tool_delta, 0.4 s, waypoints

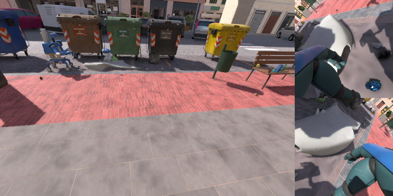R -2043 1081 3611, 0 100 0, 97 0 26, 96, tips 15 -12 123, 21 106 124, 4 106 125. L -2197 1261 3911, -1 100 0, -99 -1 14, 73, tips 15 -4 125, 21 -91 126, 4 -92 125. Base. Camera 1512, 3 56 83, 100 -5 0

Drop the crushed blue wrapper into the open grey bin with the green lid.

R500500500500500500500 L480472649501500554503t500502500i500499500m500499500 B500500500
